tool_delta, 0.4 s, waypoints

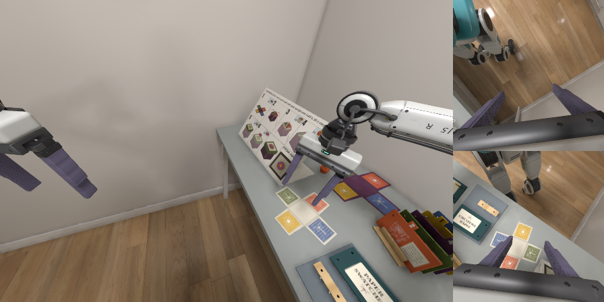R 223 388 267, -18 98 -10, -69 -5 72, 85. L -355 266 191, 0 100 0, -99 0 13, 128. Base. Camera 1315, 0 65 76, 100 0 0

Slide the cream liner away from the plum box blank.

R423459557499508529500 L500500500500500500500 B500500500
